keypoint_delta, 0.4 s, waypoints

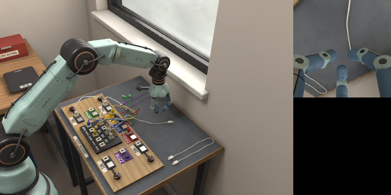R 60 821 983, 4 100 -1, 56 -1 83, 21, tips 0 -18 147, 16 9 147, -16 9 147. Base. Camera 934, 0 61 79, 100 0 0

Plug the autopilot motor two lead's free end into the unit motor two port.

R553564520517500501505497508t500499500i500500500m500500500
